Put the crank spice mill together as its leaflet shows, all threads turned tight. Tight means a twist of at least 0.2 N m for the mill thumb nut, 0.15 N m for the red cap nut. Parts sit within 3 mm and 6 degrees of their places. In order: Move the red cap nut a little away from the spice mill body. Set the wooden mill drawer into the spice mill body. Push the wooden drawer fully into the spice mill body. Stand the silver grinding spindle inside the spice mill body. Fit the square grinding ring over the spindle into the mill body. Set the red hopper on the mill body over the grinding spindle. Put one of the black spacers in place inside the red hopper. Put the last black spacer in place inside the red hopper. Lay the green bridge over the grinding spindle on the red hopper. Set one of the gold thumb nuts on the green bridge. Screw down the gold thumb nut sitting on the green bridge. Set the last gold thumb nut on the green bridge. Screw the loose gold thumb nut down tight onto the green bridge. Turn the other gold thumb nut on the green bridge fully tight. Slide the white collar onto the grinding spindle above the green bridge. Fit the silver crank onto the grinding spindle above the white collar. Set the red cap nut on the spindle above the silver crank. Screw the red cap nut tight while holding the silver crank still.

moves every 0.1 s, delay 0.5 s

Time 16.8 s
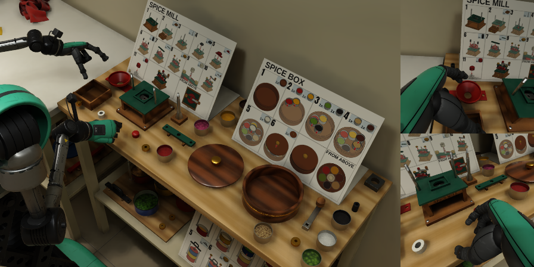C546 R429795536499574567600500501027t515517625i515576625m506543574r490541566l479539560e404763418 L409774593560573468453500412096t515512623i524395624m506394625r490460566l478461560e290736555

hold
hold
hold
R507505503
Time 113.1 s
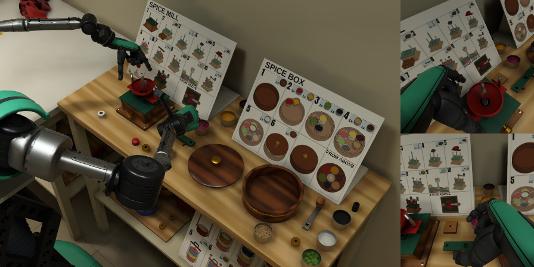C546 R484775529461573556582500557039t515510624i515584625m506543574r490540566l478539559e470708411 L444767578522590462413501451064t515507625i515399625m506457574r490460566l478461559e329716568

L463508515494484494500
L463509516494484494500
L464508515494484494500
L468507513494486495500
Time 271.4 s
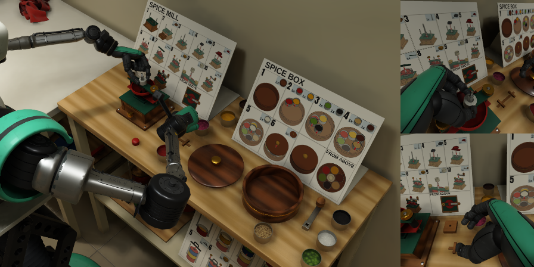C546 R484775528462573556582500557034t515522624i524571626m507571625r490540566l479539559e483718405 L454769570533573440412501453010t515470624i515435625m506455562r490458556l478458551e342722551

Lt501493498i501508498
Lt500498499i500503499
Lt500501500i500499500
Lt500501500i500499500
Lt500502500i500498500
Lt500502500i500498500
Lt500506500i500494500m500500502r500501501l500501501
Li500496500m500501506r501503503l500500503
Li500497500r500502506l500501503
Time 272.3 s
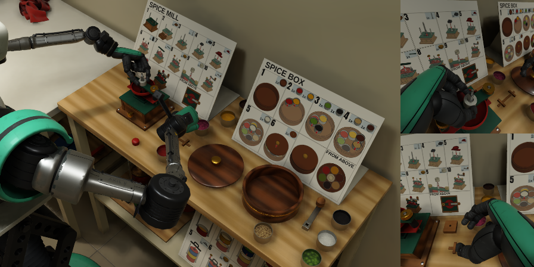C546 R484775528462573556582500557034t515522624i524571626m507571625r490540566l479539559e483718405 L453770570533573440412501453012t515471624i515434625m506455562r490458556l478458551e342723551

Lt500502500m500500506l501503504
Lm500500506r500500503l501502505
Lm500500505r500500502
Lm500500502r500500502l500499503
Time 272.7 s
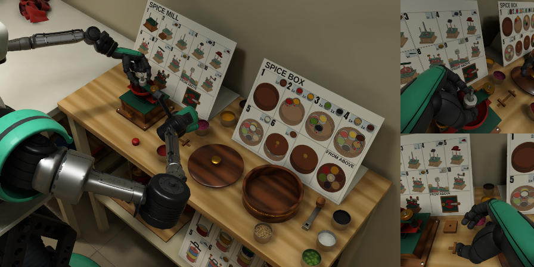C546 R484775528461573556582500557034t515522624i524571626m507571625r490540566l479539559e483718405 L453770570533573440412501453019t515477624i515429625m506456565r490459557l478459552e342723551

Lm500500501r500500502l500500502
Lm500500501r500500502
Lr500500502
Rt500499500i500502500m499500500
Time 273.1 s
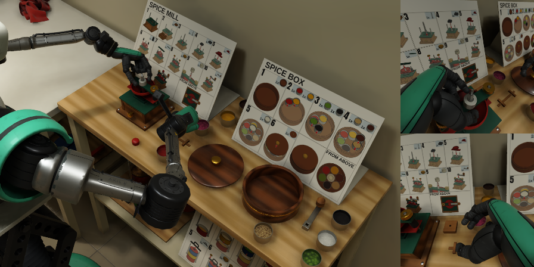C546 R484775528462573556582500557034t515522624i524571626m507571625r490540566l479539559e483718405 L453770570533573440412501453021t515478624i515428625m506456572r490460562l478461557e342723551

Rt500492501i499510501m499492496
Rt500480501i496522501m498481479
Rt500471500i495528499m500474461
Rt500474498i494523497m501485461
Ri495512497m501493473
Rm500498490
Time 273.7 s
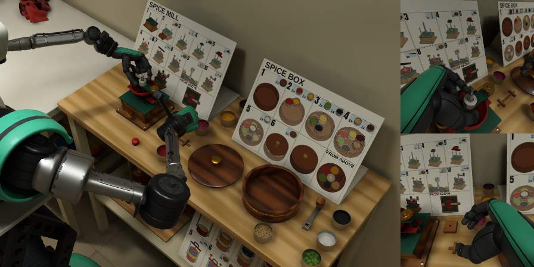C546 R484775528462573556582500557035t515522624i524573626m506571625r490540566l479539559e483718405 L453770570533573440412501453021t515478624i515428625m506457574r490460566l478461560e342723551

Rm500499495
Rm500500497
L499497502
L496491507
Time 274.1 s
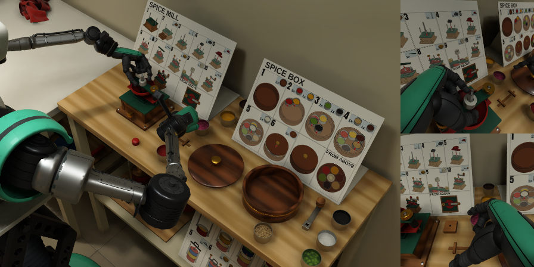C546 R484775528462573556582500557070t515490624i517604624m506545580r490540566l479539559e483718405 L453770570533573440412501453021t515478624i515428625m506457574r490460566l478461560e342723551

L491484514
L484480520500498500500
L475484522500494500500
L464494522500488500500
L456503520500484500500
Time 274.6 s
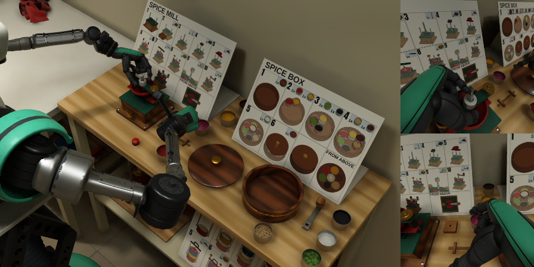C546 R484775528462573556582500557071t515488623i515605624m506544574r490540566l479539559e483718405 L453770570533573440412501453021t515478624i515428625m506457574r490460566l478461560e342723551

L452507519500483500500e448490499
L453508518500483500500
L454509518500483500500
L456510516500483500500
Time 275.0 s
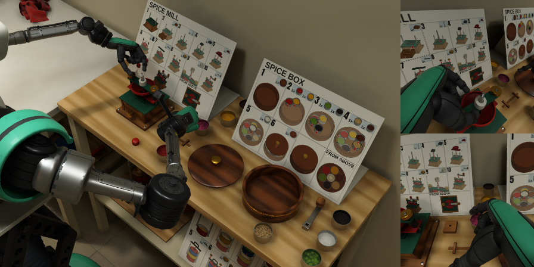C546 R484775528461573556582500557071t515488623i515605624m506544574r490540566l479539559e483718405 L448763577535573441414501450021t515478624i515428625m506457574r490460566l478461560e337720552

L457512516500483501500
L462515514499484501500
L471517511499486500500
L482514506500491500500
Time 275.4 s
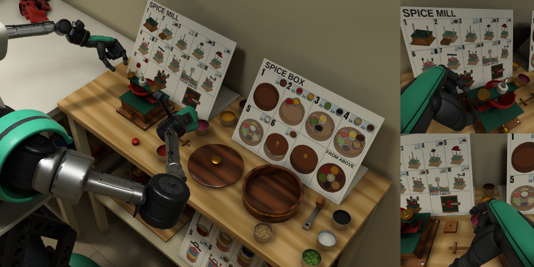C546 R484775528461573556582499557071t515488623i515605624m506544574r490540566l479539559e483718405 L428766586549573452429501429021t515478624i515428625m506457574r490460566l478461560e313716552

L493507502500496500500
hold
hold
L500500500
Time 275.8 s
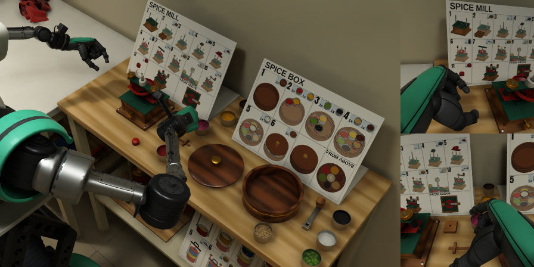C546 R484775528461573556582499557071t515488623i515605624m506544574r490540566l479539559e483718405 L414770592557573463446500416021t515478624i515428625m506457574r490460566l478461560e303712549

hold
B500499501
R500500499500501501500 L502500501500501500500 B500498503
R500500498 L504500501 B500496506
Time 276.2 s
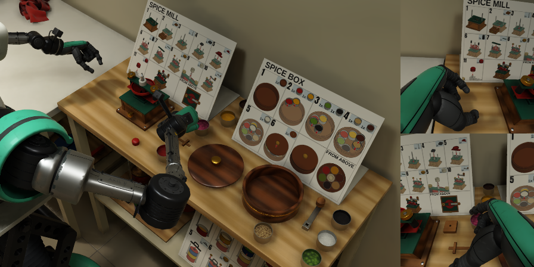C546 R484775528462573556582500557071t515488623i515605624m506544574r490540566l479539559e483718405 L410774594560573468453500412021t515478624i515428625m506457574r490460566l478461560e300711548

R501500496500502500500 L505499501500502500500 B500494509
R501499495500502500500 L506499501500502500500 B501492511
R501500494500503500500 L508499502500503500500 B501491513
R500500494500503500500 L509500502500503500500 B501489515
R500501494500504500500 L509501503500503500500 B501488518
R500499492500504500500 L509500503500504500500 B501487519
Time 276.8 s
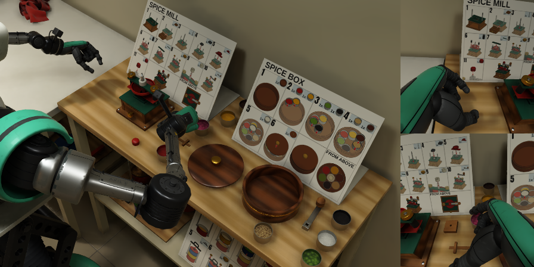C546 R484775528461573556582500557071t515488623i515605624m506544574r490540566l479539559e484718405 L409774594560573468453500412021t515478624i515428625m506457574r490460566l478461560e301711547

R500500491500504500500 L511499504501504500500 B501486521
R501499492500504500500 L512500503500504500500 B501484522
R501500491500505500500 L513499503500505500500 B501483524
R502501491500505500500 L513500504500505501500 B501483525
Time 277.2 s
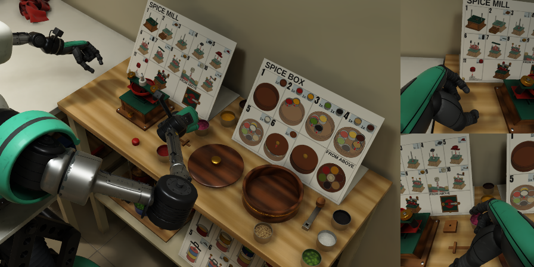C546 R484775528461573556582500557071t515488623i515606624m506544574r490540566l479539559e489719405 L410774594560573468453500412021t515478624i515428625m506457574r490460566l478461560e303714542

R500500490500505500500e500499493 L513500504500505500500 B502483526
R500500490500505500500 L513500504500505500500 B502482526
R500500491500505500500 L513501505500505500500 B501482526
R501500491500505500500 L513499505501505500500 B501482525
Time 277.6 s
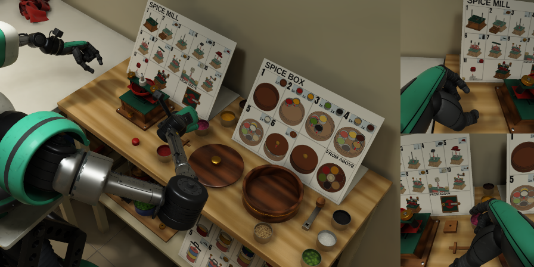C546 R484775528461573556583500556071t515488623i515606624m506544574r490540566l479539559e496720406 L410774594560573468453500412021t515478624i515428625m506457574r490460566l478461560e308717535

R500500490500505500500 L513499503500505500500 B502482525
R500499490500505500500 L512499504500504500500 B502482525
R500500491500505500500 L512500504500504500500 B501484524
R501500492500505500500 L511500504500504500500 B501485522
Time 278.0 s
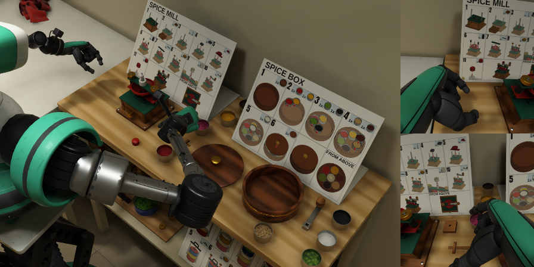C546 R484775528461573556583500556071t515488623i515606624m506544574r490540566l479539559e502720407 L410774594560573467452500412021t515478624i515428625m506457574r490460566l478461560e312719530

R499500493500504500500 L510500503500504500500 B501485521
R499500493500504500500 L509500504500504500500 B501486520
R501500493500503500500 L510500503500504501500 B501488518
R501500494500503500500 L509500502500503501500 B501489516
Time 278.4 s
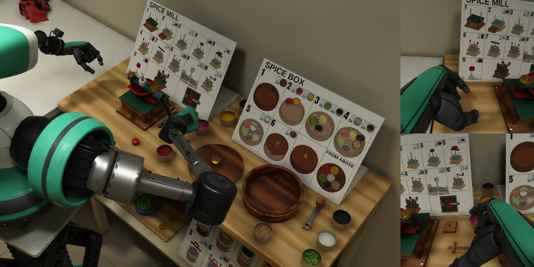C546 R484775528461573556582500557071t515488623i515606624m506544574r490540566l479539559e510720409 L410774594560573468452500412021t515478624i515428625m506457574r490460566l478461560e319722524

R500499496500503500500 L506500502500502500500 B501490514
R499499497 L505500502500502500500 B500492511
R499500497500502500500 L503499502 B500494508
R499500497 L503500501500501500500 B500496506
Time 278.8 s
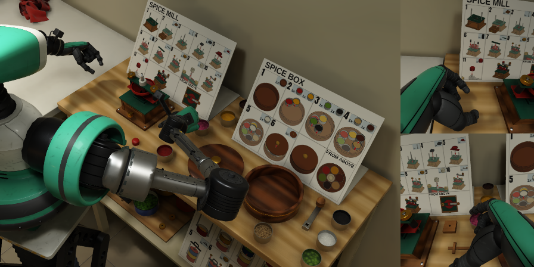C546 R484775528461573557583500556071t515488623i515606624m506544574r490540566l479539559e517720412 L410774594560573468453500412021t515478624i515428625m506457574r490460566l478461560e325723519

L501500500500501500500 B501498504
hold
hold
hold
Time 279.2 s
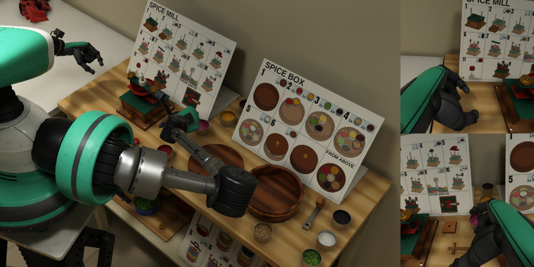C546 R485775528461573556582500557071t515488623i515606624m506544574r490540566l479539559e522720414 L411774594560573468453500412021t515478624i515428625m506457574r490460566l478461560e330723516

hold
hold
R512500493497499498500t500509501i500496501
R524501486494498495500t500515502i500491502
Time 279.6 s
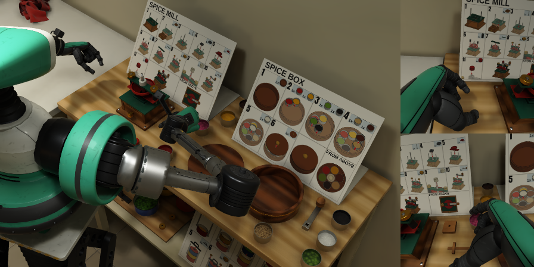C546 R485775528461573556583500556071t515488623i515606624m506544574r490540566l479539559e523720415 L410774594560573468452500412021t515478624i515428625m506457574r490460566l478461560e331723516

R538501478491497493500t500516501i500486501
R545501473489496491500t500513500i500486500
R550501471488496490500t500511500i500489500
R550502471488496491500t500512500i500489500
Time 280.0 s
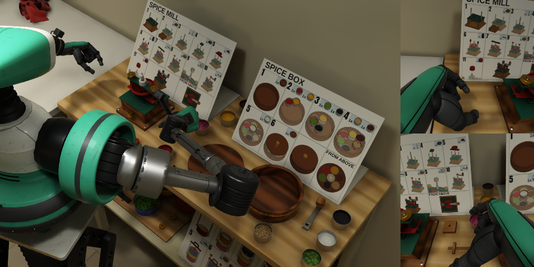C546 R484775528461573556582500557071t515488623i515605624m506544574r490540566l479539559e523720414 L410774594560573468452500412021t515478624i515428625m506457574r490460566l478461560e331723516

R550502471489496491500t500507500i500488500
R550502471490496492500i500495500
R550502470492496492500t500502500i500496500
R550502470493496493500t500502500
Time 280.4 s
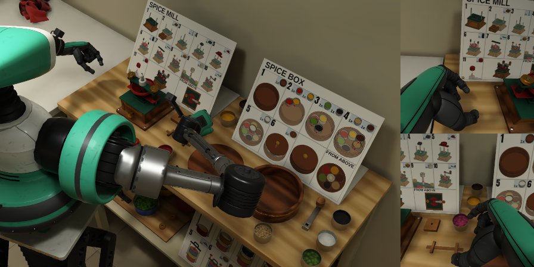C546 R497776520466582547580499560046t515506625i515590625m506544574r490540566l479539559e526712408 L410774594560573468452500412021t515478624i515428625m506457574r490460566l478461560e331723516

R550503470493496494500i500496500
R550503470494496495500t501514497i501485497m500500498r500500498l500501499
R550503470495496495500t500504499i500496499m501500500r500500501l501500500
R550503470496496496500t500498500i499504500m500500501r500500501l500500501
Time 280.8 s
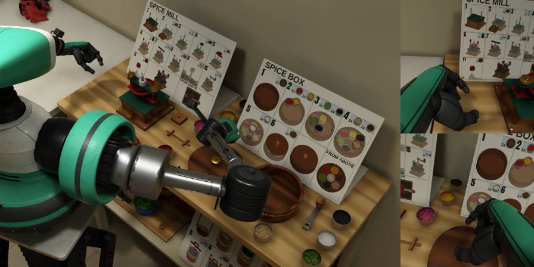C546 R520778506476592530576499565030t515516624i515578625m506544574r490540566l479539559e526700397 L410774594560573468452500412021t515478624i515428625m506457574r490460566l478461560e331723516

R550504470497496498500
R550503469499496499500
R548503470500496500500
R546503472500496500500
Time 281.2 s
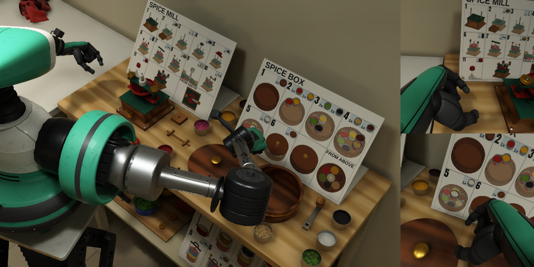C546 R540779494482596521572498569017t515524623i516568624m506544573r490540565l478539559e525694391 L410774594560573468452500412021t515478624i515428625m506457574r490460566l478461560e331723516

R543503474500497501500
R542503474501497502500
R543504474502496502500
R546508472502495503500
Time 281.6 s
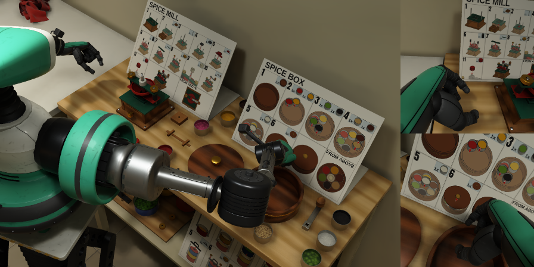C546 R558781483483597517569499572025t515519624i515575625m506543575r490540566l478539560e525691388 L410774594560573468452500412021t515478624i515428625m506457574r490460566l478461560e331723516

R545511473502496503500
R539513478502497503500
R527512484502498501500
R514507491501499500500
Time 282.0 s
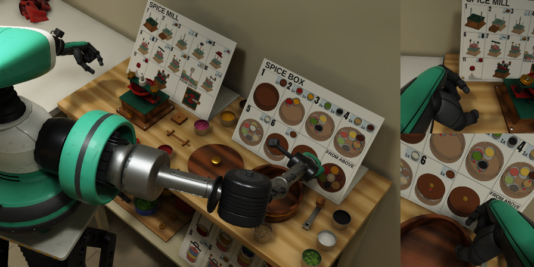C546 R576782472481597517566500575026t515519624i515575625m506543575r490540566l478539560e525692389 L410774594560573468452500412021t515478624i515428625m506457574r490460566l478461560e331723516

hold
hold
hold
R500500500500500500500
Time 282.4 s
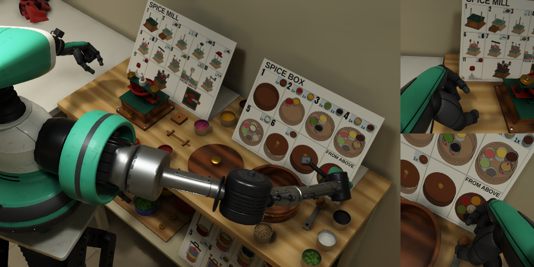C546 R593786462476595518562500579026t515519624i515575625m506543575r490540566l478539560e526702397 L410774594560573468453500412021t515478624i515428625m506457574r490460566l478461560e331723516

R500503501
R498509502500499500500
R496514502
R495516502500499500500
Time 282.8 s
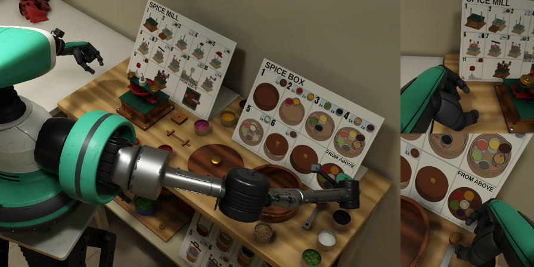C546 R596787460476595519561500579026t515519624i515575625m506543575r490540566l478539560e526706401 L410774594560573468452500412021t515478624i515428625m506457574r490460566l478461560e331723516

R496516502500499500500
R496515502
R497512502
R498507501
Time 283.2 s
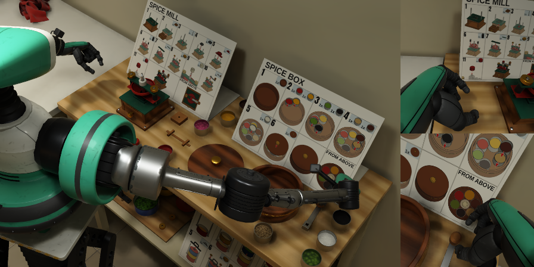C546 R596790460475595519560500580026t515519624i515575625m506543575r490540566l478539560e526708402 L410774594560573468452500412021t515478624i515428625m506457574r490460566l478461560e331723516

hold
hold
Rt500504500i500496500
Rt500510500i500491500
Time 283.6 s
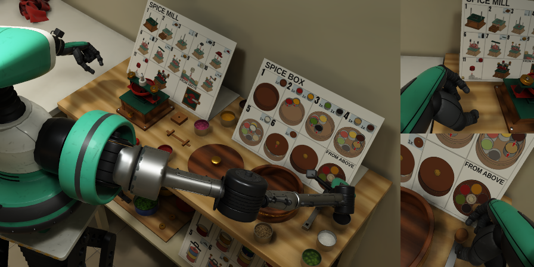C546 R594795461475595519559500581026t515519624i515575625m506543575r490540566l478539560e525711405 L410774594560573468452500412021t515478624i515428625m506457574r490460566l478461560e331723516

Rt500512500i500489500
Rt500510500i501489500
R500499500t500504499i501495499m500500499r500500499l501500499
Rt501514495i502485495m500500497r500500497l501500498
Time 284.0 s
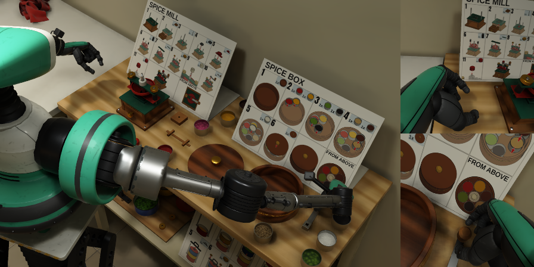C546 R594797461475595519559500581026t515519624i515575625m506543575r490540566l478539560e525713405 L410774594560573468452500412021t515478624i515428625m506457574r490460566l478461560e331723516

Rt503526489i504474489l501500497
Rt504530487i505472487m500500497r500500497
R500497500t504531487i506471487m500500497r500500497l501500497
R500490500t503530488m500500497r500500497e500496492
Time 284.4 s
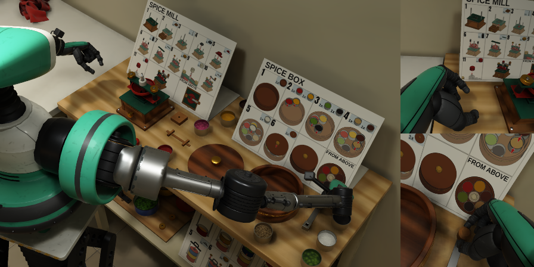C546 R594797461475595519559500580011t515528624i515566626m506543574r490540566l478539560e525713405 L410774594560573468452500412021t515478624i515428625m506457574r490460566l478461560e331723516

R500483500t502525491i504476491m500500497r500500497l501501498e501491487
R500479499t502517495i503484495m500500497r500500497l500500498e501488486
R500481500t501513497i502488497m500500497l500500498e501489489
R500488500m500500497r500501497l500500498
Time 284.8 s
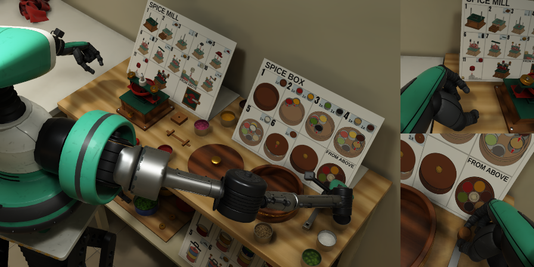C546 R594797461475595519559500581009t515530623i515564624m506544571r490540563l479539557e525712405 L410774594560573468452500412021t515478624i515428625m506457574r490460566l478461560e331723516

Rt502515496i502486496m500500497l500501498
Rt502519494i503482494
Rt503522492i504478492m500501498r499501499l500501499
Rt503526490i504474490l500501499
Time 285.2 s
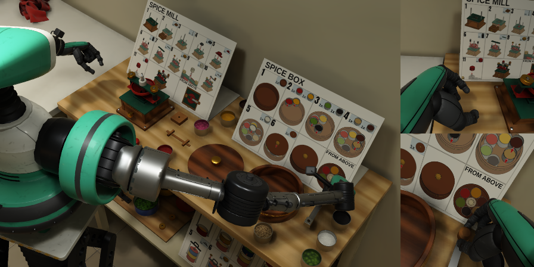C546 R594791461475595519559500580010t515529624i515565625m506544567r490540559l479539554e526709401 L410774594560573468452500412021t515478624i515428625m506457574r490460566l478461560e331723516

R499493499t504529488i504471488r500502499
R497485497t504530487i505470487l500501500
R492475498500501500500l500501500
R485469502
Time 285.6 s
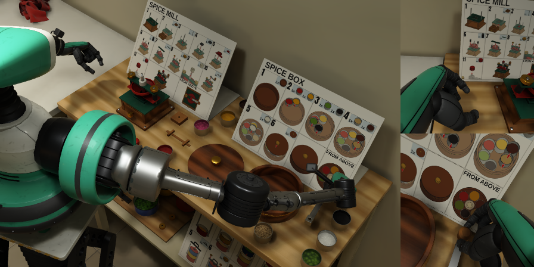C546 R594789462475595519559500581010t515530624i516565625m506544564r490541557l479540552e526708399 L410774594560573468452500412021t515478624i515428625m506457574r490460566l478461560e331723516

R473471511500503500500
R462480521500505501500
R454488527500506501500
R453490529500506501500t506529488i502469486r499500500
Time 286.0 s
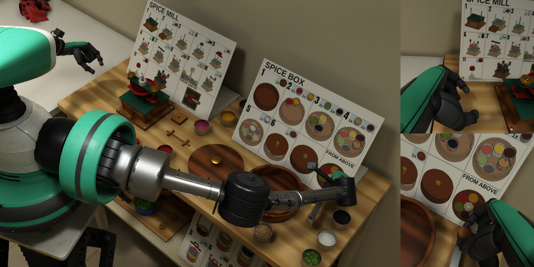C546 R593785461476595519559500580009t515531624i518565625m506545563r490543556l478542551e526705398 L411774594560573468452500412021t515478624i515428625m506457574r490460566l478461560e331723516

R456491528500505500500
R459491526500505501500
R465492523501505501500
R473493518501504501500
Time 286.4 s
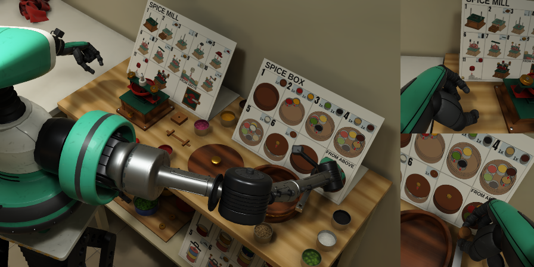C546 R582776466476595520564500577009t514531623i519565625m506545563r490543556l478542551e525691389 L410774594560573468452500412021t515478624i515428625m506457574r490460566l478461560e331723516

R478495515t506530487i504470486e500474522
R480497513500502501500t505524491i502476490e500487513
R480497512500503501500t504515495i501484495m500501499r500501499l500500499
R477496514500504501500t501512496i502487496
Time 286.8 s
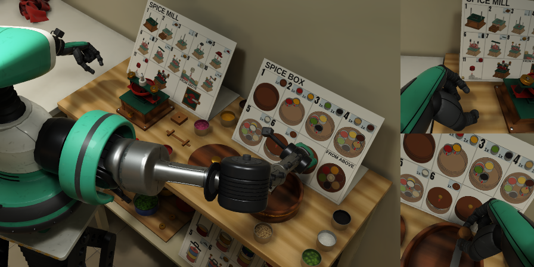C546 R563772478478595522570500572009t515531624i517565625m506545563r490543556l478542551e524678390 L410774594560573468452500412021t515478624i515428625m506457574r490460566l478461560e331723516

R467493520500505500500
R458492527500505500500l501500500
R454491530501506500500t500516495i503485495m500499501
R453491531501506500500t500520494i503481494
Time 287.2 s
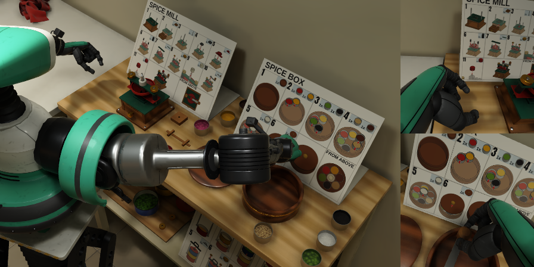C546 R555771484478595522572501570010t518530624i515565625m506545562r490543556l478542551e524672395 L410774594560573468452500412021t515478624i515428625m506457574r490460566l478461560e331723516

R453491530500506500500t501523492i504478492l500500501
R453491530500506501500t501526490i504475490
R453491529500506501500t501529488i505472488
R453491529500506500500t502530487i506470487
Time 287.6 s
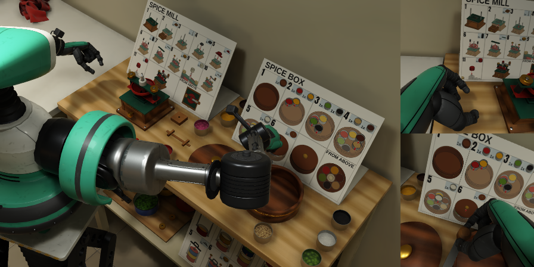C546 R540768493479595524576500565011t518529624i515565625m506545562r490544555l478542550e525683391 L410774594560573468452500412021t515478624i515428625m506457574r490460566l478461560e331723516

R452492529500506500500
R452492530500506500500t502530488
R452491530500506500500
R452491530500506500500e479536553
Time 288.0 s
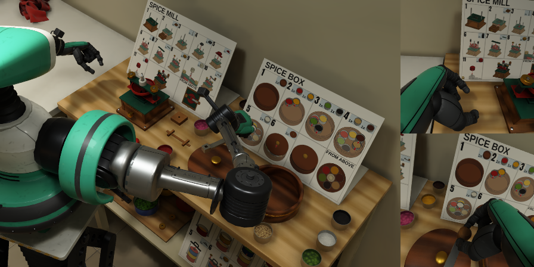C546 R521764506481594527582500558009t518530624i515565625m506545563r490544555l478542551e525704395 L410774594560573468452500412021t515478624i515428625m506457574r490460566l478461560e331723516

R452491530500506500500e477528555
R455492528500506500500e475521552
R461493523500505501500t501529488
R472494517
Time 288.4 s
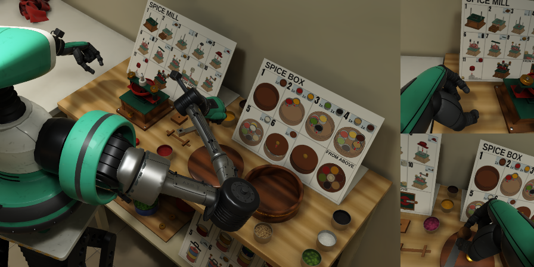C546 R505761516483594528586500552009t518531624i515565625m506545563r490544555l478542551e522723406 L410774594560573468452500412021t515478624i515428625m506457574r490460566l478461560e331723516

R486497508500501500500
R496499502t500524491i505475490
Rt498516495i503483494m500501499l501500499
Rt499515495
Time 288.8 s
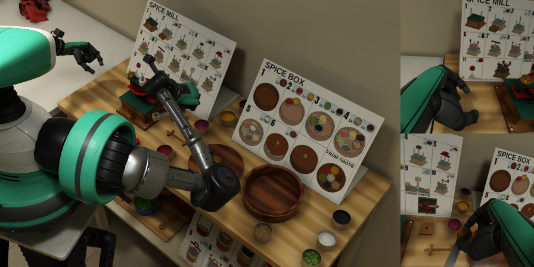C546 R485757529485594530590500544009t518531624i515565625m506545563r490544555l478542551e510736432 L410774594560573468452500412021t515478624i515428625m506457574r490460566l478461560e331723516

Rt503519493i500479492l501500500
Rt505524491i503476491m500500501
R500500500t505528489i504473489 B500501499
R501500500t505531488i504470487 L499500499500499500500 B500503497
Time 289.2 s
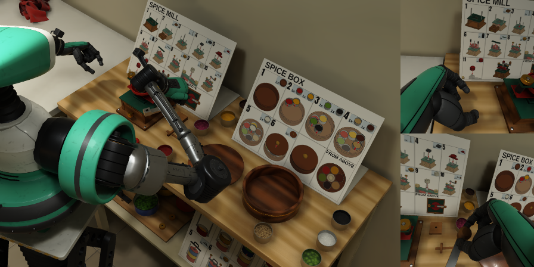C546 R481757531486594530590500543009t514531624i519565625m506545562r490544555l478542551e508737436 L410774594560573468452500412021t515478624i515428625m506457574r490460566l478461560e331723516

R501500501 L499499498 B500505495
R501499501500499500500t506531487i505471487 L497500498500499500500 B500506494
R500499502500498500500 L497500498500499500500 B500507493
R501499502500498500500 L497500497500498500500 B500508492
